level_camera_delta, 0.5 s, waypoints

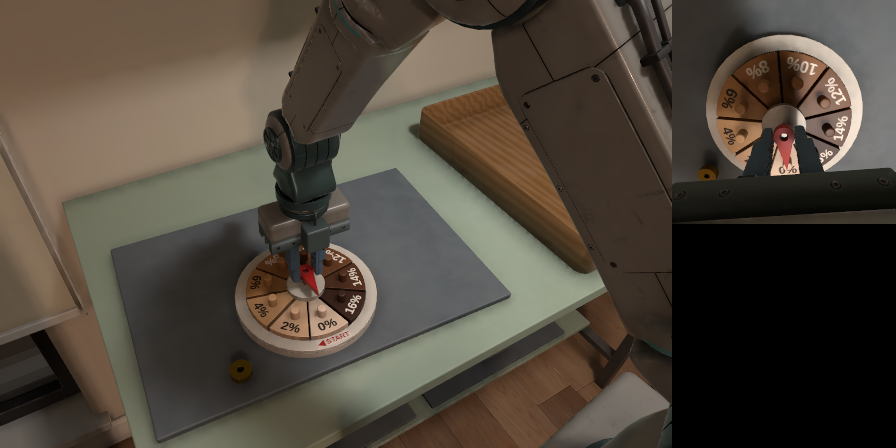R -29 562 504, 0 100 0, 90 0 44, 23. Base. Camera 639, 2 69 73, 100 -3 0

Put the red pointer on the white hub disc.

R500512500500500500489 B500500500
